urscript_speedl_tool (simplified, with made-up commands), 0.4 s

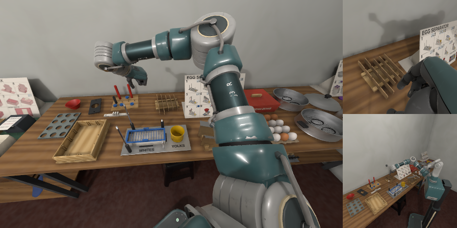R -173 311 522, -19 94 28, 79 -2 62, 22, tips 15 21 125, 15 73 126, 6 43 74, -10 40 66, -21 39 60. Base. Head -35 45. Camera 625, 0 71 70, 100 0 0

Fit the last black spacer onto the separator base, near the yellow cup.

speedl(in_tool([0.137, 0.171, 0.052, -0.06, -0.01, 0.16]), a=5)
rq_move(196)
set_thumb([0.000, 0.000, 0.000])
set_index([0.000, 0.000, 0.000])
set_middle([0.000, 0.000, 0.000])
set_ring([0.000, 0.000, 0.000])
set_little([0.000, 0.000, 0.000])
set_base([0.000, 0.000, 0.000])
set_head([0.00, 0.00])
